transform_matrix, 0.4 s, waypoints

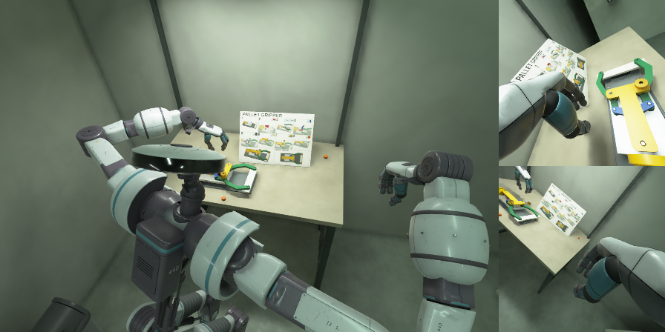R 529 -498 385, 0 0 -100, 81 59 0, 28, tips 22 33 153, 34 82 155, 9 82 154. L 640 388 142, 4 -5 -100, -67 74 -6, 36, tips 22 -30 153, 34 -86 154, 9 -86 154. Base. Camera -201 -502 1075, 58 46 -67, 58 -81 -6
right matrix: -0.588 0.809 -0.002 0.529 0.809 0.588 0.004 -0.498 0.004 0.001 -1.000 0.385; gripper: 0.028; thumb: 0.022 0.033 0.153; index: 0.034 0.082 0.155; middle: 0.009 0.082 0.154
left matrix: -0.743 -0.668 0.045 0.640 -0.669 0.742 -0.045 0.388 -0.003 -0.063 -0.998 0.142; gripper: 0.036; thumb: 0.022 -0.030 0.153; index: 0.034 -0.086 0.154; middle: 0.009 -0.086 0.154
base: 0.000 0.000 0.000

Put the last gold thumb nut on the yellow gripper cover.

right matrix: -0.588 0.809 -0.001 0.528 0.809 0.588 0.005 -0.499 0.004 0.002 -1.000 0.385; gripper: 0.029
left matrix: -0.743 -0.667 0.045 0.639 -0.669 0.742 -0.043 0.387 -0.005 -0.063 -0.998 0.143; middle: 0.009 -0.087 0.154
base: 0.007 0.024 0.000
